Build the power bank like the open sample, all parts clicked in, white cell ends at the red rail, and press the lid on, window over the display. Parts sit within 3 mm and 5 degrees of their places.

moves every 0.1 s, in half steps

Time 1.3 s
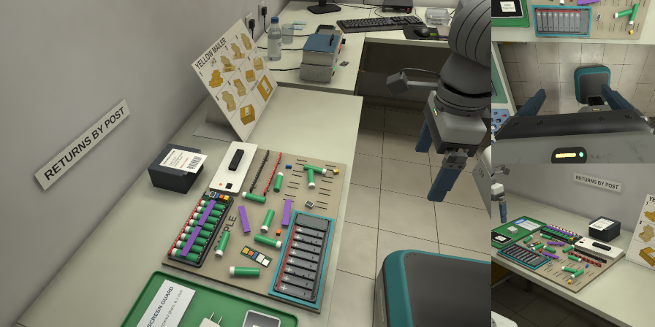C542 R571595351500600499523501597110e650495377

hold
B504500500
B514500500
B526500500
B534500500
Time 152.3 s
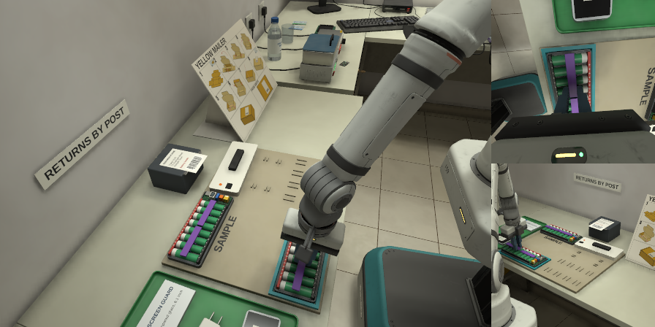C542 R522654348490599503406490533015e583522364

R500506500496500487500
R499510498495500485500
R499512498496500489500
R499514496
R499512496
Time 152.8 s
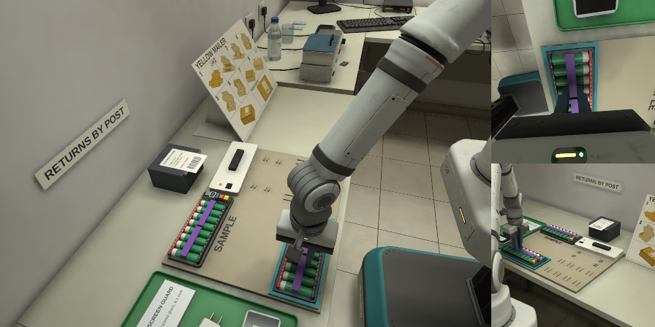C542 R522655348499600500406499534015e579524365

hold
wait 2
R500504494
R500500494500500500510
R500500494498500501505
R500500494498500501500
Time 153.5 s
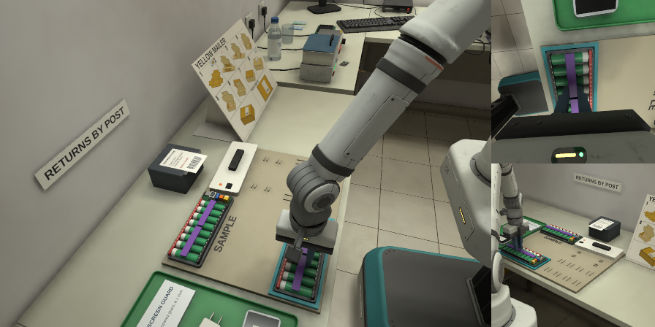C542 R522655348500600500406500534015e579525365

hold
R500498500
hold
hold
R501492502
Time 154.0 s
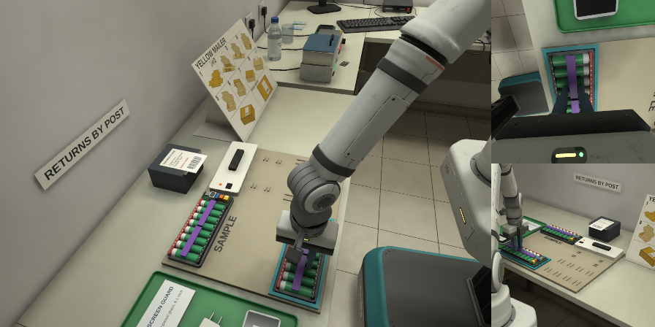C542 R522655348499600500406500534020e579524365

R499484503
R497476509
R490472520
R476476550
R464486579500498500513
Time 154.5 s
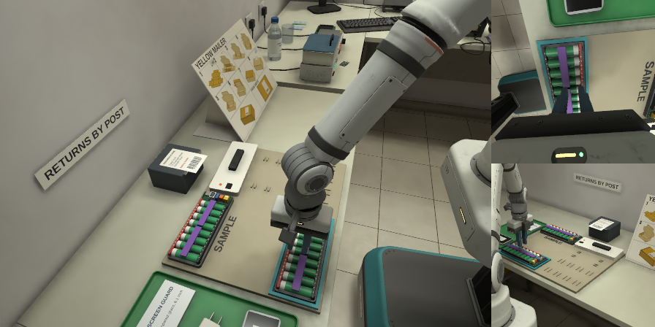C542 R520649353499600500406499534020e581522369

R455496601
R451498608
R449500611
R448500611500498500500
R448500611
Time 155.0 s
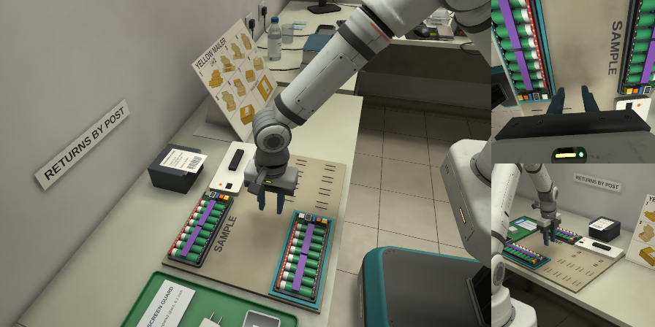C542 R506649383500600499405500532033e575526383

R448498611
R450500613503498501500
R450500613
R449500611
R451498608500498500500
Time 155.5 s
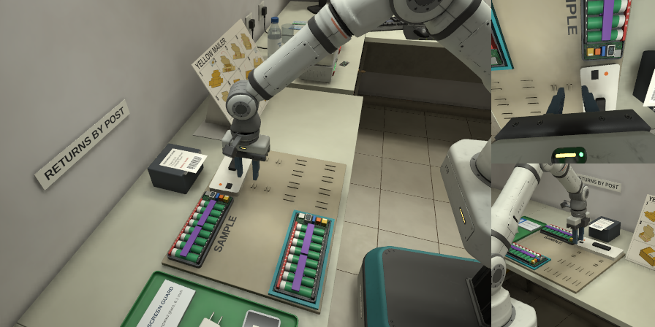C542 R493649412499600499405500531033e568534398

R453498601
R459500589
R470500564
R480500542
R490498522
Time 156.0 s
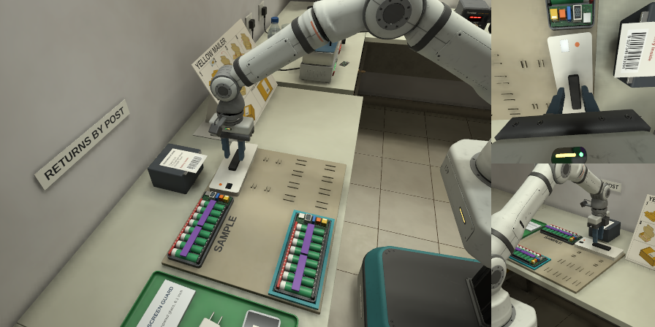C542 R485649431500600499405500530033e564544409

hold
hold
R500500500
hold
R500500500
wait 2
R500508500500498500500
R501518502
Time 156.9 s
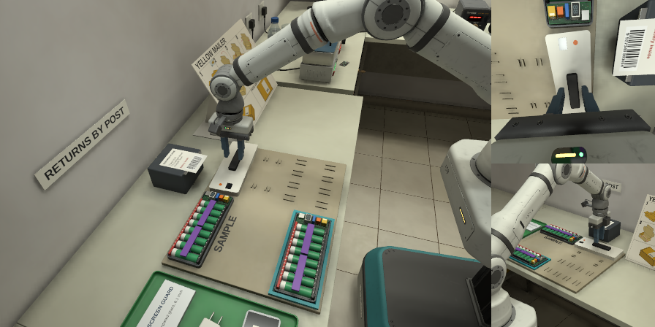C542 R485649431499600500405500530033e563545410

R501528502500498500500
R501530502
R502524499
R502514499
R500504500
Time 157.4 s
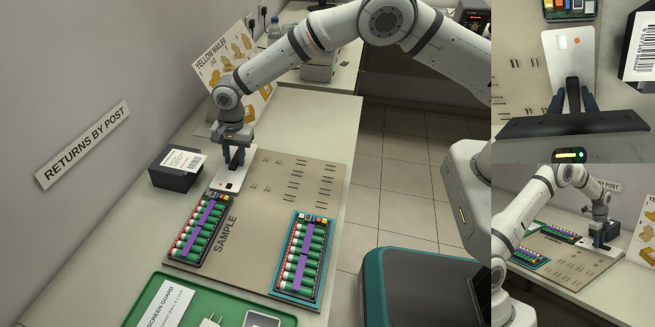C542 R485656431500600500404500529033e562548410

R500500500500500500481
R500500500
hold
hold
R500498500
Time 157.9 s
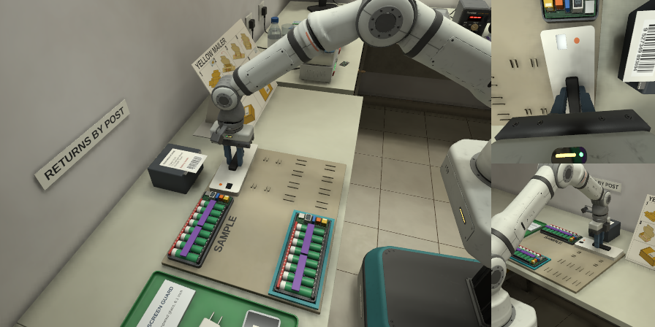C542 R485656431500600499404500529023e562548410

R500492500
R499482498
R504468492500508500500
R512460484500520500500
R523460461500546500500
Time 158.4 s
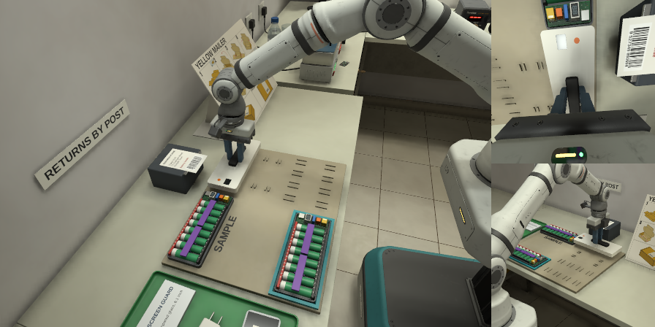C542 R486649429499600500408500539023e564544409

R533466439500574500500
R540478422500592500500
R545490416500600500500
R548498415500606500500
R548500413499606498500
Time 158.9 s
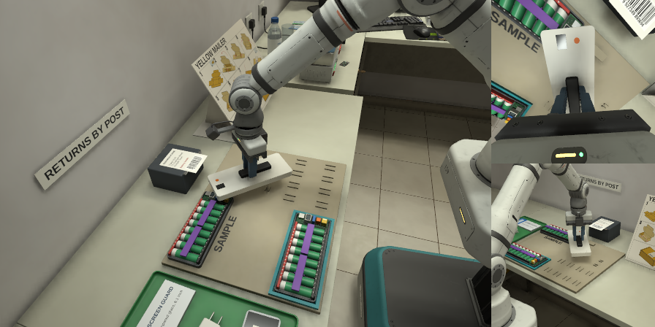C542 R497646408499600500469500595023e570531399

R546500414497606499500
R546500414498606501500
R548500415500606500500
R548498413500606500500
R546498414500606500500
